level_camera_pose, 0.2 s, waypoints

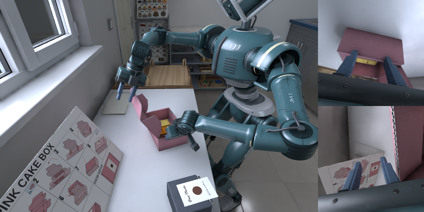R -161 389 678, -40 91 -13, 85 42 30, 40. L 47 562 625, -20 80 56, -94 0 -34, 57. Base. Camera 641, -2 54 84, 100 4 0
R460597420460591487585542530040 L512641406480580556406500466057 B500500500

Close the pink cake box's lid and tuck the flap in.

R474599425460590486585543530040 L512644406480582554406500466057
